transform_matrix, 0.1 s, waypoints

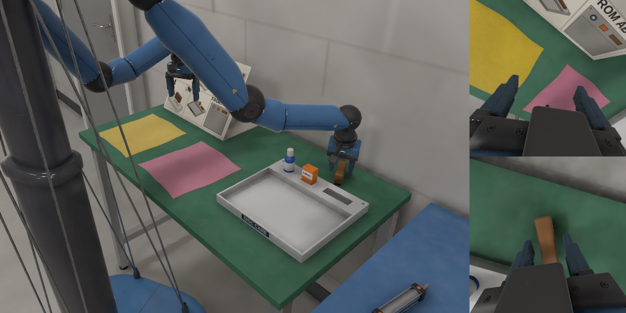R 475 -614 45, 29 1 -96, 1 -100 0, 50. L 532 -3 183, 0 0 -100, 0 -100 0, 94. Base. Camera -649 -714 766, 78 33 -53, 39 -92 -1
right matrix: 0.956 0.014 0.292 0.475 0.013 -1.000 0.006 -0.614 0.292 -0.002 -0.956 0.045; gripper: 0.050
left matrix: 1.000 0.000 0.000 0.532 0.000 -1.000 0.000 -0.003 0.000 0.000 -1.000 0.183; gripper: 0.094
base: 0.000 0.000 0.000

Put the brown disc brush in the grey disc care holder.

right matrix: 0.956 0.019 0.293 0.474 0.018 -1.000 0.005 -0.614 0.293 0.000 -0.956 0.043
left matrix: 1.000 0.000 0.000 0.532 0.000 -1.000 0.000 -0.003 0.000 0.000 -1.000 0.184
